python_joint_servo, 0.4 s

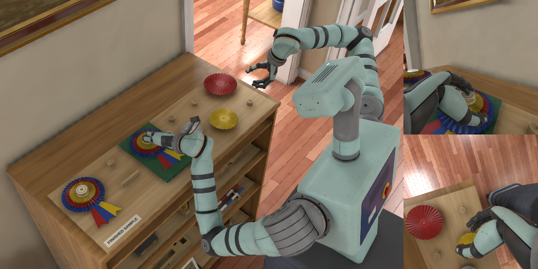R joints 96 87 -53 124 -114 103 11, 506 -226 161, 80 30 -53, -49 -19 -85, 38, tips 13 14 104, 18 65 105, 4 65 105. L joints 49 13 -15 110 14 -95 120, 655 109 60, 67 -45 -59, -65 -74 -17, 50, tips 12 -8 104, 18 -70 106, 5 -72 105. Torso joints 144. Base. Camera -32 780 1073, 41 -55 -73, -80 -60 1
right.servo_j([1.679, 1.512, -0.932, 2.168, -1.990, 1.794, 0.188])
right.gripper.move(0.038)
right.move_thumb(0.013, 0.014, 0.104)
right.move_index(0.018, 0.065, 0.105)
right.move_middle(0.004, 0.065, 0.105)
left.servo_j([0.861, 0.231, -0.264, 1.918, 0.248, -1.660, 2.091])
left.gripper.move(0.050)
left.move_thumb(0.012, -0.008, 0.104)
left.move_index(0.018, -0.070, 0.106)
left.move_middle(0.005, -0.072, 0.105)
torso.move(0.144)
base.move(0.000, 0.000, 0.000)

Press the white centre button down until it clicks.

right.servo_j([1.681, 1.507, -0.935, 2.161, -1.992, 1.795, 0.184])
right.move_thumb(0.012, 0.014, 0.104)
left.servo_j([0.850, 0.234, -0.269, 1.906, 0.242, -1.639, 2.092])
left.gripper.move(0.049)
left.move_middle(0.002, -0.069, 0.106)
